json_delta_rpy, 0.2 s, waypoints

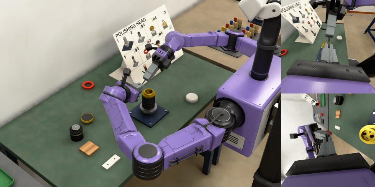R 471 109 245, 1 91 -42, 17 -42 -89, 3. L 469 166 229, 11 -92 -38, -99 -6 -16, 3. Base. Camera -301 1155 1215, 47 -61 -63, -79 -62 1

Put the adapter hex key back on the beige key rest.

{"right": {"position": {"x": 0.4, "y": 0.1, "z": 0.6}, "rotation": {"roll": -0.1, "pitch": 0.1, "yaw": 0.2}, "grip": 0.27}, "left": {"position": {"x": 0.1, "y": 0.7, "z": -0.6}, "rotation": {"roll": -0.2, "pitch": -0.2, "yaw": -0.1}, "grip": 0.00}, "base": {"forward": -0.2, "left": 0.0, "turn_left": 0.0}}
